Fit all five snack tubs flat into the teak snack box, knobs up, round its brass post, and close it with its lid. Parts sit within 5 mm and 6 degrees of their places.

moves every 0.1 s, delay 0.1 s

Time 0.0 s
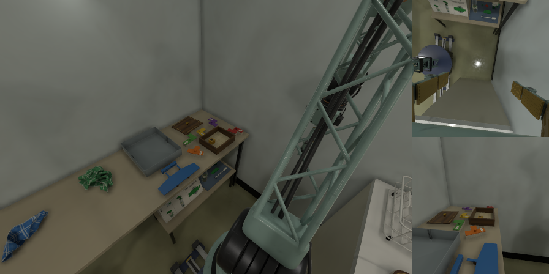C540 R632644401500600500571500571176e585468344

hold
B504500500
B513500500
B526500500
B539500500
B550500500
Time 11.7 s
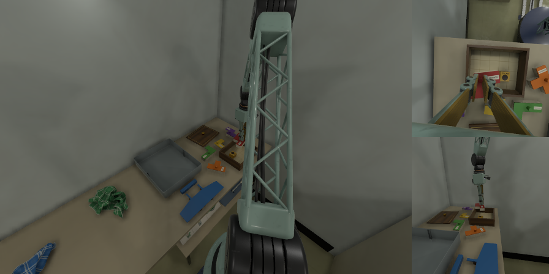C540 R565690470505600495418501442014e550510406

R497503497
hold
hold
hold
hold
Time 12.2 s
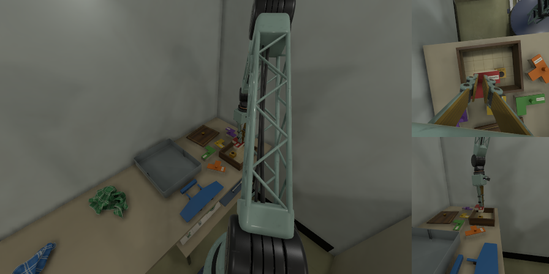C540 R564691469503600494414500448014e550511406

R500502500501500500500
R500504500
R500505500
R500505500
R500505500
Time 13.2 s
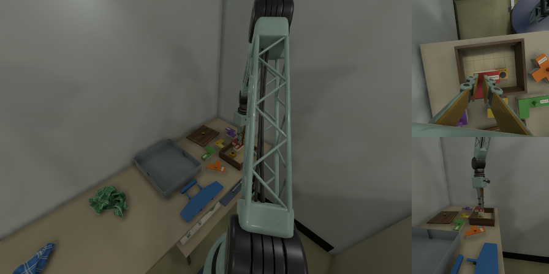C540 R564696469503600494414500448014e550514408

R500505500
R500505500
R500505500
R500506500
R500505500
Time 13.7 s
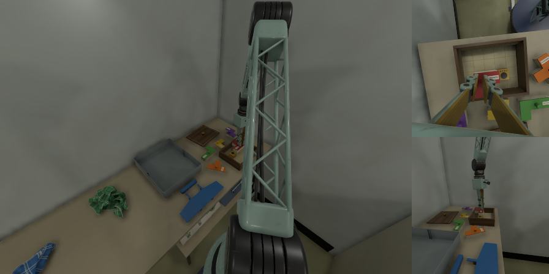C540 R564698469503600494414500448014e550516410

R500505500
R500505500
R500505500
R500505500
R500505500
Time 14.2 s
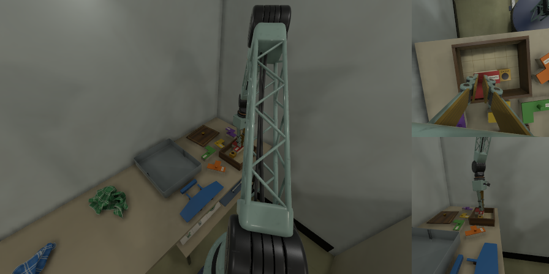C540 R564701469503600494414500448014e551518411

R500505500
R500505500
R500505500
R500506500
R500505500
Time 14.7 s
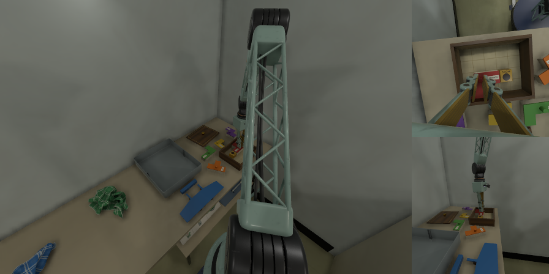C540 R564704469503600494414500448014e551520412

R500504500
R500502500
hold
hold
R500501500500500500527
hold
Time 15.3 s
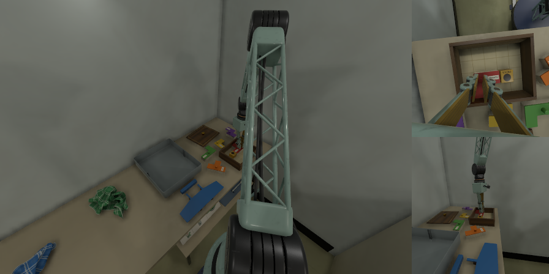C540 R564705469504600494414500448015e551520413

hold
hold
hold
hold
R500499500
R500496500
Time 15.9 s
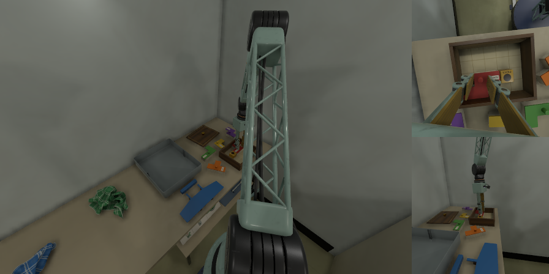C540 R564705469504600494414500448041e551520413

R499491500
R499484500500499500500
R496479501500497500500
R488478505500492500500
R477482509500484501500
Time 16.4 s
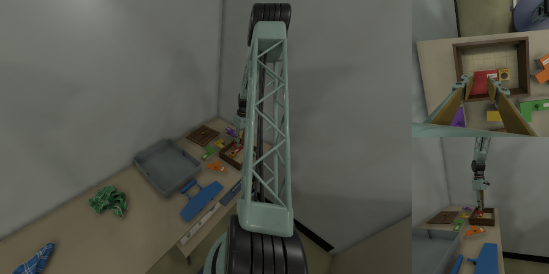C540 R562697470504600495417500444041e548514409

R464490514501475501500
R453496518502468502500
R445499520502463502500
R445503521501462502500
R450506519501465503500
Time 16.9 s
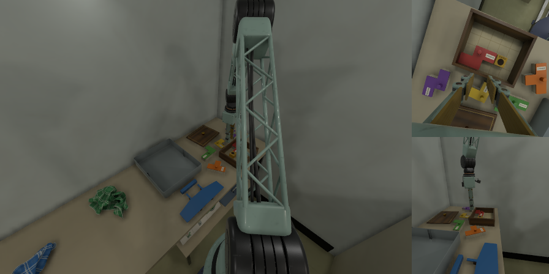C540 R538695479503600499462500408041e533514411

R459509515501472503500
R473508510501481503500
R485505506501489503500
R494502503
hold
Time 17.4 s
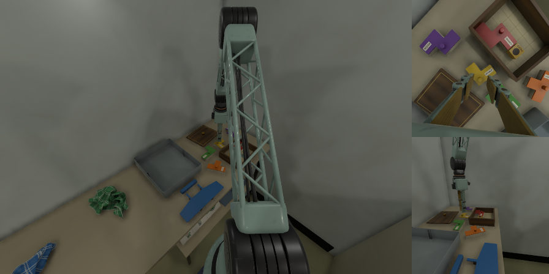C540 R524698484501600500493500400041e525518413

hold
hold
R501504500
R501510500
R500517500
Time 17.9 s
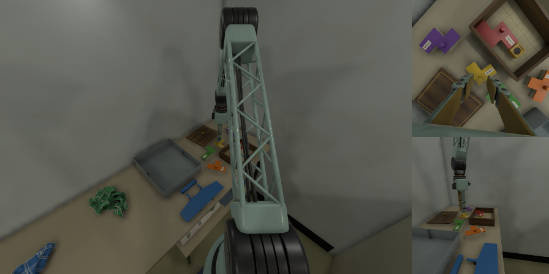C540 R525699484500600500492500400041e526520414

R500521500
R500519500
R501514500
R500506499
hold
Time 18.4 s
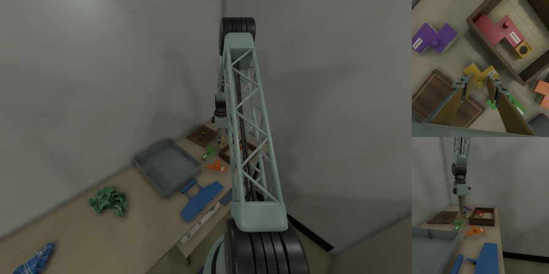C540 R525708484500600500492500400041e526525417

R500499500
R500500500
R500501500500500500460
hold
hold
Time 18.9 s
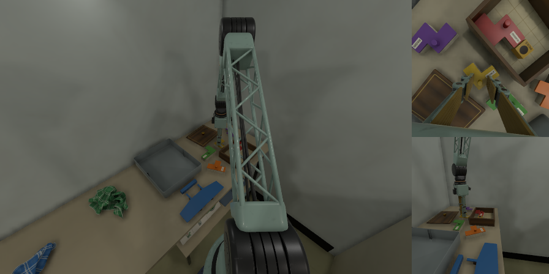C540 R525708484500600500492500400030e526525417

hold
hold
hold
R500499500
R500495500
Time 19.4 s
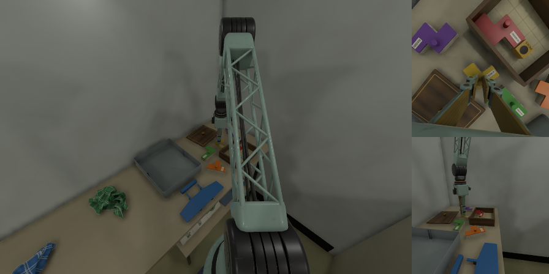C540 R525708484500600500492500400014e526525417

R500489500
R500478500
R501469499500499500500
R504463494499494500500
R508463487499488500500
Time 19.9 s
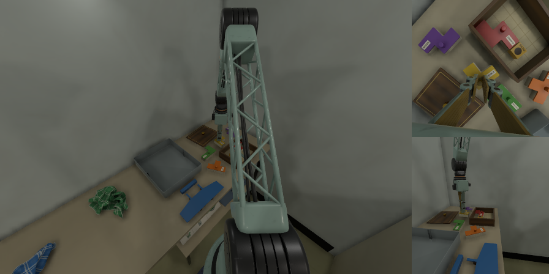C540 R525695483500600501496501400014e526516412

R515472477499478500500
R521481467499469500500
R525492462499464500500
R526497461498463499500
R526500461498463499500
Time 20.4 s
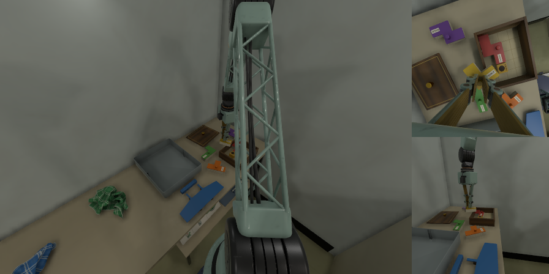C540 R536686466499600502548502412014e534502402

R525501461498463499500
R525501461498463499500
R525501461498463499500
R525503461498463499500
R524505463499465499500
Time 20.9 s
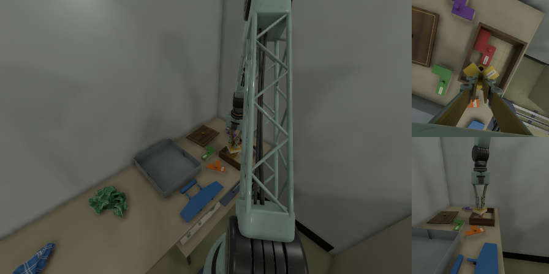C540 R549687446499600501593501462014e543496395

R522508465499467499500
R517509473498475499500
R510507483498485499500
R504504492498493499500
hold
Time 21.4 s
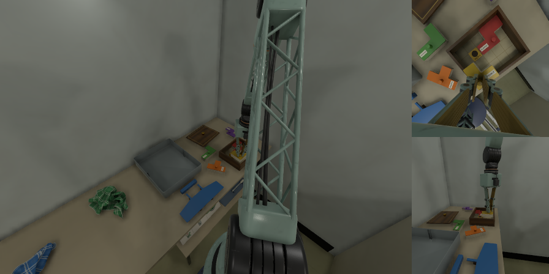C540 R557691434499600500600501500014e550495394

hold
hold
hold
R500501500500499500500
R500502501
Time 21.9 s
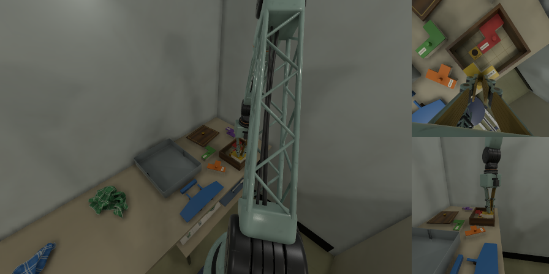C540 R557691434500600500600500501014e550495394

R500504501501499500500
R500505500
R500505500
R500505500
R500505500
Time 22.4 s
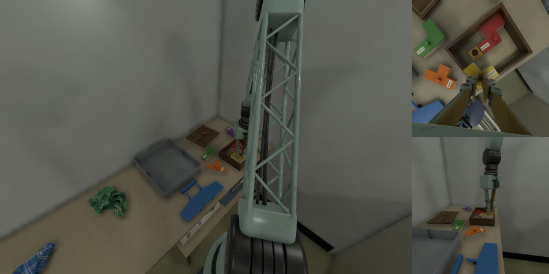C540 R557693434500600500600500502014e550497396

R500505500
R500505500
R500505500
R500506500
R500506500
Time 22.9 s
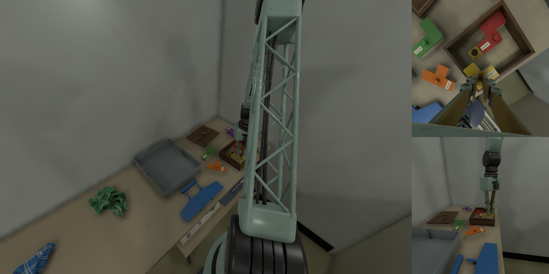C540 R557697434500600500600500502014e550500398

R500505500
R500505500
R500505500
R500505500
R500505500
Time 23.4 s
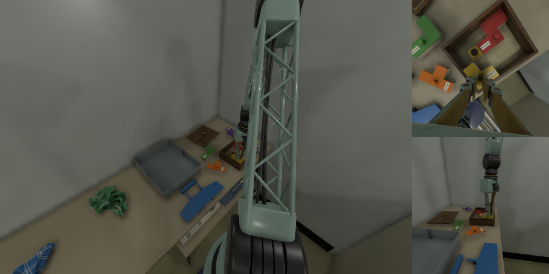C540 R557699434500600500600500502014e551502400

R500505500
R500506500
R500505500
R500506500
R500505500
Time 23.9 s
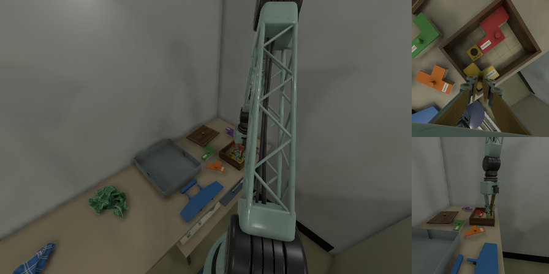C540 R557703434500600500600500502014e551504402

R500505500
R500505500
R500506500
R500505500
R500503500
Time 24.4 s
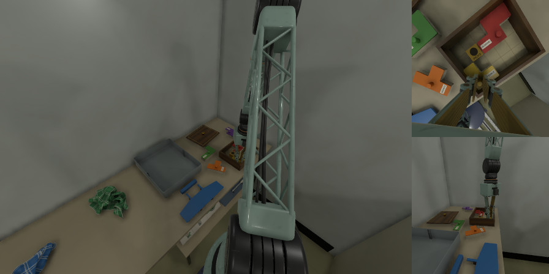C540 R557705434500600500600500502014e551507403

hold
hold
R500500500500500500510
R500500500500500500504
hold
hold
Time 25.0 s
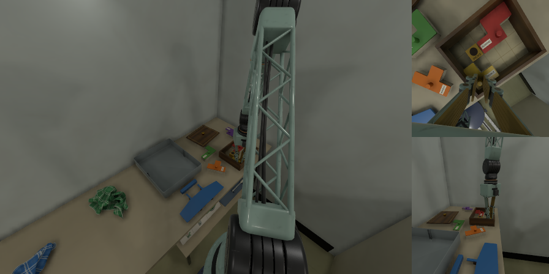C540 R557706434500600501600500502024e551507403

hold
hold
hold
hold
hold
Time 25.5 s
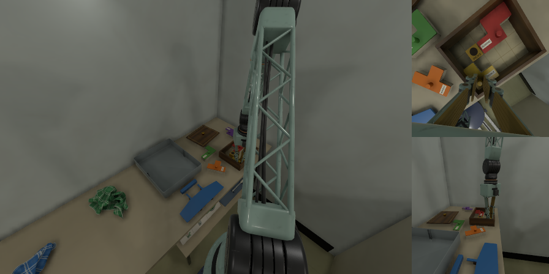C540 R557705434500600501600500502018e551507403

R500498500
R500494500
R500487499
R499481499
R491478497499502500500
R482479495499504500500
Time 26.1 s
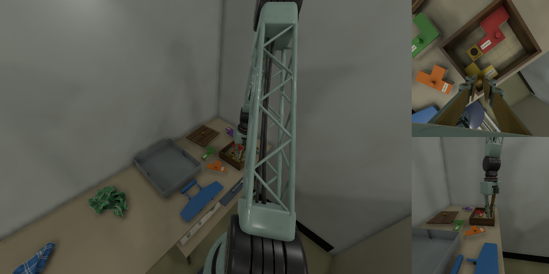C540 R556699434500600501600500502018e550501399

R468486492500507500500
R456493488500510500500
R447499485499512500500
R444502484499512500500
R447505484500511501500
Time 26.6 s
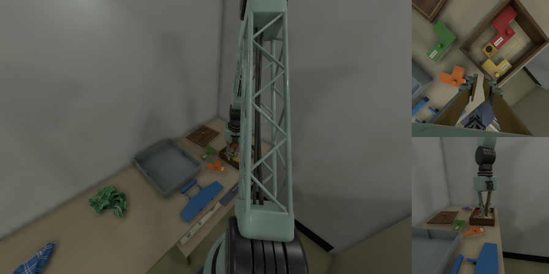C540 R536694428501600501599499485018e531496397

R453508486500510501500
R467508490499508502500
R480506494499505502500
R492503497
hold
